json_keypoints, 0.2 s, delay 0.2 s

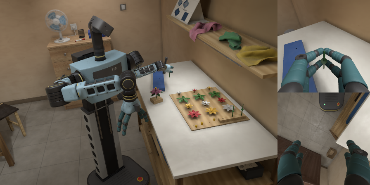R 503 -140 327, 0 0 -100, 0 100 0, 112, tips 19 -66 131, 19 66 131, -19 66 131, -19 -66 131. L -91 727 132, -29 82 -50, 94 34 0, 0, tips 19 7 130, 19 -7 130, -19 -9 131, -19 10 131. Base. Camera 1199 -626 956, -69 53 -48, 64 76 -8
{"right": {"points": [503.7, -139.5, 447.4, 503.4, -205.4, 327.4, 503.4, -73.7, 327.3], "thumb": [18.6, -65.8, 131.2], "index": [18.6, 65.7, 131.2], "middle": [-18.6, 65.7, 131.2], "ring": [-18.6, -65.7, 131.2]}, "left": {"points": [-55.7, 629.2, 191.8, -81.2, 730.4, 131.6, -100.0, 723.6, 131.6], "thumb": [18.6, 6.9, 130.1], "index": [18.6, -6.5, 130.0], "middle": [-18.6, -8.8, 130.8], "ring": [-18.6, 9.7, 130.7]}, "base": [0.0, 0.0, 0.000]}

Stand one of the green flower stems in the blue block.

{"right": {"points": [503.5, -139.4, 447.2, 503.2, -205.4, 327.3, 503.2, -73.7, 327.2]}, "left": {"points": [-149.4, 678.2, 194.3, -205.6, 766.4, 134.7, -221.4, 754.1, 134.7], "thumb": [18.6, 5.4, 129.4], "index": [18.6, -4.1, 128.6], "middle": [-18.6, -4.0, 128.6], "ring": [-18.6, 4.7, 128.4]}, "base": [-0.1, 0.0, 0.000]}
